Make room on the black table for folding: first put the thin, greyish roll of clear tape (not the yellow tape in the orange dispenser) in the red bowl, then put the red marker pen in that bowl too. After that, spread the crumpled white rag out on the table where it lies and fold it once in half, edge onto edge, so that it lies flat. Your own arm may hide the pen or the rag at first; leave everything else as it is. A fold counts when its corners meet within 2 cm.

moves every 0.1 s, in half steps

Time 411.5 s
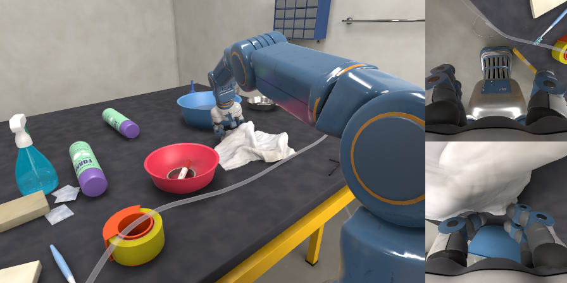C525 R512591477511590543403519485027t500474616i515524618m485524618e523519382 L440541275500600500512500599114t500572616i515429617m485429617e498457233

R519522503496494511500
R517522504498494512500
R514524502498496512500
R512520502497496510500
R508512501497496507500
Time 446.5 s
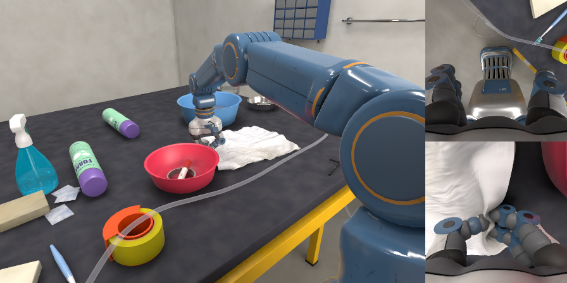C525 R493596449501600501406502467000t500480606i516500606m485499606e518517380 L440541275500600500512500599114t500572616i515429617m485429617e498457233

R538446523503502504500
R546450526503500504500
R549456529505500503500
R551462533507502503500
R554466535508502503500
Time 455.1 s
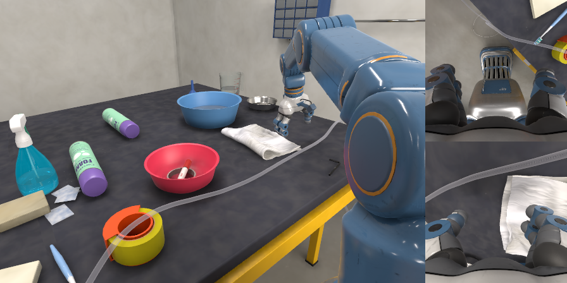C525 R570584466516598513410520461084t500446616i515553617m485553617e553511384 L440541275500600500512500599114t500572616i515429617m485429617e498457233

R474440473493498507500
R455452452490498514500
R440466438486500518500
R445480443486500516500
R459486457490500512500
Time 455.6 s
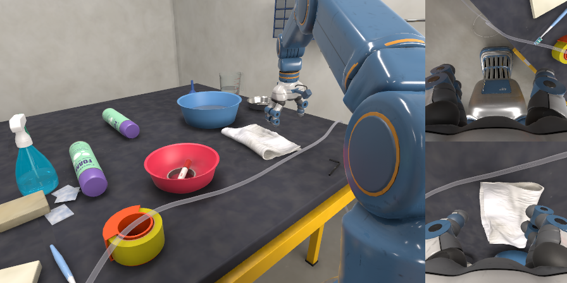C525 R558573454505600504409506459084t500446616i515553617m485553617e551494379 L440541275500600500512500599114t500572616i515429617m485429617e498457233

R478492477493500507500
R493498491
hold
hold
hold
hold
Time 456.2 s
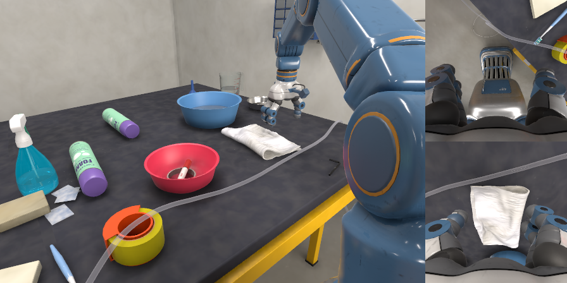C525 R555572451502600501409502459084t500446616i515553617m485553617e550491378 L440541275500600500512500599114t500572616i515429617m485429617e498457233

hold
R502498502
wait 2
R500500500
hold
R500512498t500494500i500505500m500505500
R500534498t500490500i500510500m500510500
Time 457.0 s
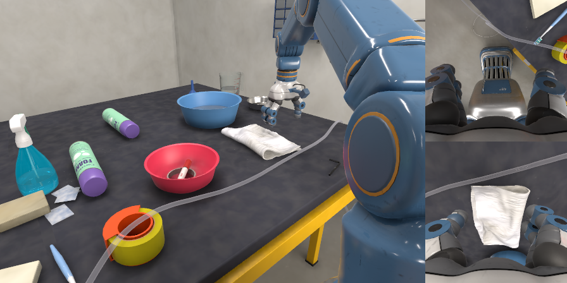C525 R555572451502600501409502459084t500446616i515553617m485553617e550492378 L440541275500600500512500599114t500572616i515429617m485429617e498457233

R497558496
R497578496
R497582496t500497500
R500574498
R500560498
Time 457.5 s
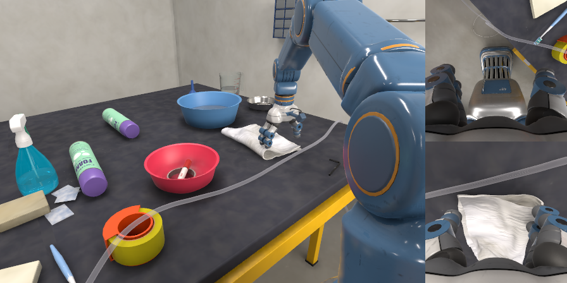C525 R554592450502600500409502459104t500436616i515563618m485562618e550501382 L440541275500600500512500599114t500572616i515429617m485429617e498457233

R500548500
R500534500
hold
R502488500
R500462500
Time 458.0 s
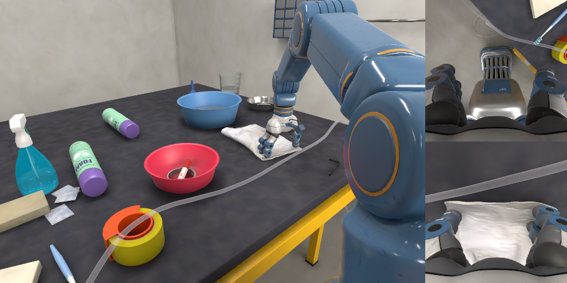C525 R554598450501600501409501459105t500436616i515563617m485563617e550505383 L440541275500600500512500599114t500572616i515429617m485429617e498457233

R490446518507500503500
R472452546516500510500
R458470573524498513500
R448486590529498516500
R452506584529500516500
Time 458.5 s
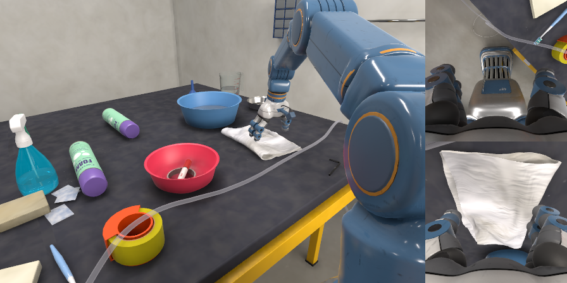C525 R546588464492598516409500458105t500436616i515563617m485563617e550506383 L440541275500600500512500599114t500572616i515429617m485429617e498457233

R465528564522500513500
R477542540515500508500
R490548518
R499538504
R502518500
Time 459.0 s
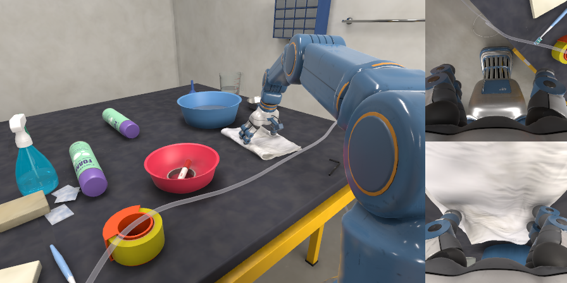C525 R541598474486595528409499458105t500436616i515563617m485563617e549520386 L440541275500600500512500599114t500572616i515429617m485429617e498457233

R502492500
R500468500
R495454507505500503500
R489450520515500508500
R482464531522500513500
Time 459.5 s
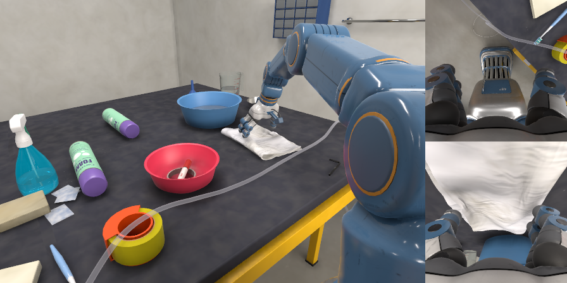C525 R539590476484593533409499458105t500436616i515563617m485563617e550514385 L440541275500600500512500599114t500572616i515429617m485429617e498457233

R477482540526498514500
R474496542529498516500
R476502542529498516500
R481512535526500514500
R486532526520500509500
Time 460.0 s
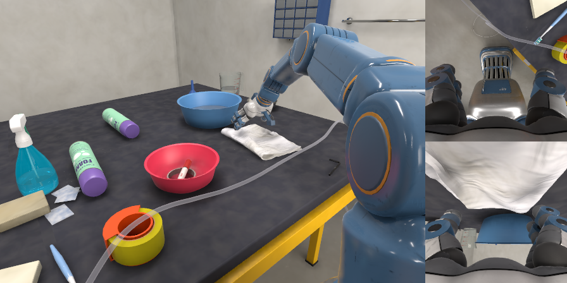C525 R533589486471579554410497457105t500436616i515563617m485563617e554517385 L440541275500600500512500599114t500572616i515429617m485429617e498457233

R492544515511500506500
R497546507
R500532500
R500514500
hold
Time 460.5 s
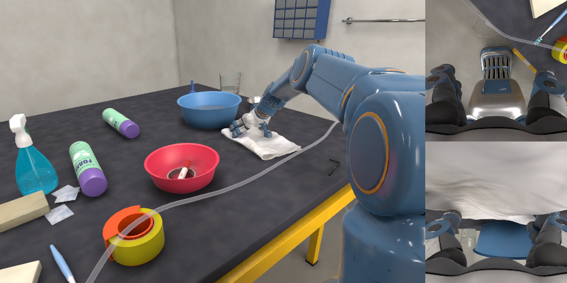C525 R532598488469575558410496457105t500436616i515563617m485563617e554527386 L440541275500600500512500599114t500572616i515429617m485429617e498457233

hold
R500478500
R502452498
R505426493500500498500
R508416483495500497500
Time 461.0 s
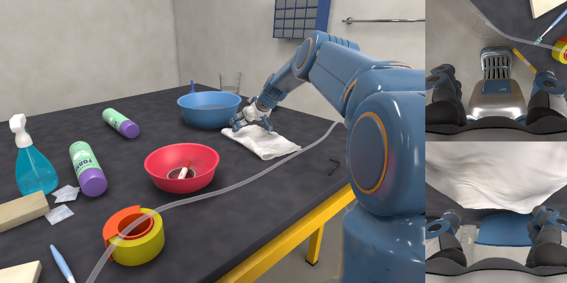C525 R532589488469576558410497456105t500436616i515563617m485563617e555518385 L440541275500600500512500599114t500572616i515429617m485429617e498457233

R516426459485500492500e495408482
R527444435476500487500e490406475
R535456422472500486500e490412471
R539464418469500484500
R537468418467500485500
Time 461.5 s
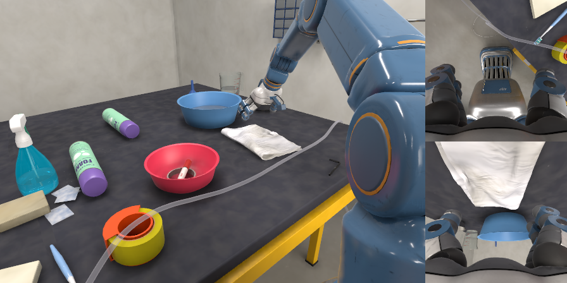C525 R539575473477587544410498457105t500436616i515563617m485563617e553493378 L440541275500600500512500599114t500572616i515429617m485429617e498457233

R537470418467502485500
R536470416467502485500
R536468416467500483500
R537468418467500483500
R535472422469500484500
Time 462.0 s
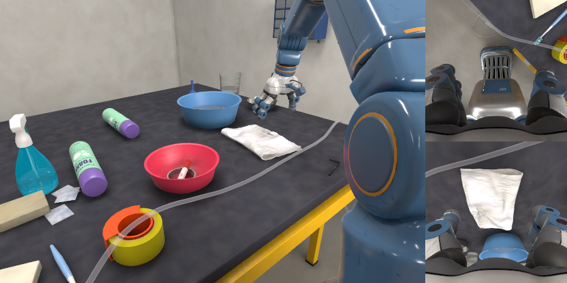C525 R549566451491598517409499459105t500436616i515563617m485563617e551480371 L440541275500600500512500599114t500572616i515429617m485429617e498457233

R529478435476500487500
R519482453482500490500
R509490477489500496500
R503498493
hold
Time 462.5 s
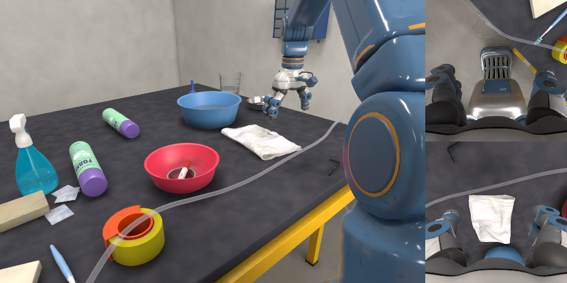C525 R554561438500600501409500459105t500436616i515563617m485563617e551476367 L440541275500600500512500599114t500572616i515429617m485429617e498457233

hold
hold
hold
hold
hold
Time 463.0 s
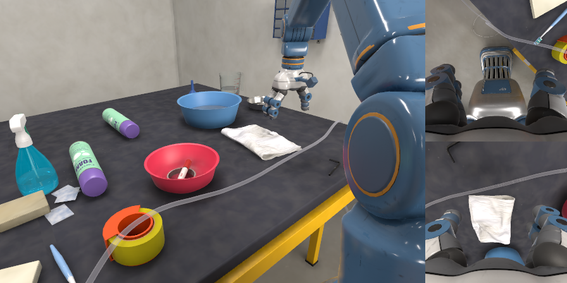C525 R554561438500600500409500459105t500436616i515563617m485563617e551476368 L440541275500600500512500599114t500572616i515429617m485429617e498457233

hold
hold
hold
hold
hold
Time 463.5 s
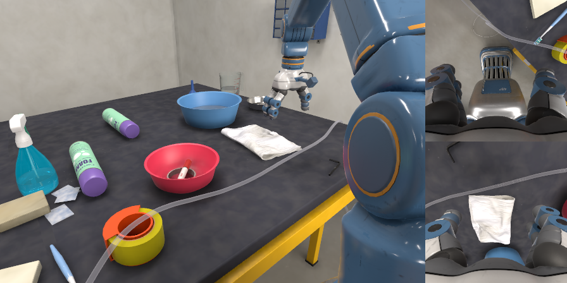C525 R554561438500600500409500459105t500436616i515563617m485563617e551476368 L440541275500600500512500599114t500572616i515429617m485429617e498457233

done
